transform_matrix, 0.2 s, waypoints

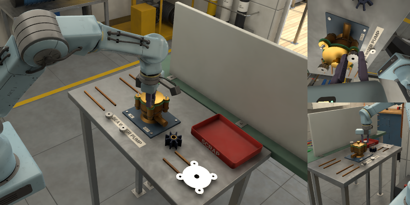R 537 -200 117, 0 0 -100, -87 -50 0, 26. Base. Camera 31 -811 717, 52 61 -60, 78 -63 4
matrix: 0.501 -0.866 0.002 0.537 -0.866 -0.501 -0.005 -0.200 0.005 0.001 -1.000 0.117; gripper: 0.026
base: 0.000 0.000 0.000

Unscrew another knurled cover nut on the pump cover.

matrix: 0.414 -0.910 0.003 0.536 -0.910 -0.414 -0.001 -0.199 0.002 -0.002 -1.000 0.117; gripper: 0.035
